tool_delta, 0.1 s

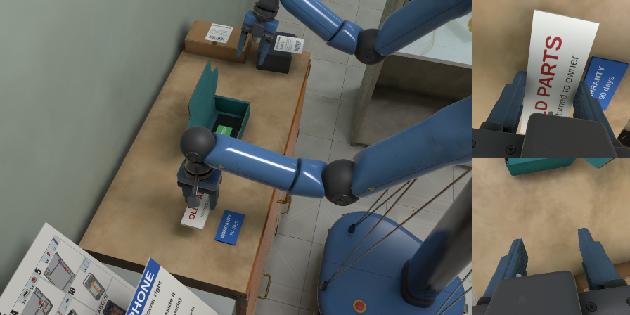R 48 903 1062, -27 93 -26, -94 -19 29, 60. L -82 970 598, -2 100 0, 96 2 -28, 55. Base. Camera 1040, 0 80 60, 100 -1 0

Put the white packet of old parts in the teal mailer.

R500500500 L552495485501501501496 B500500500
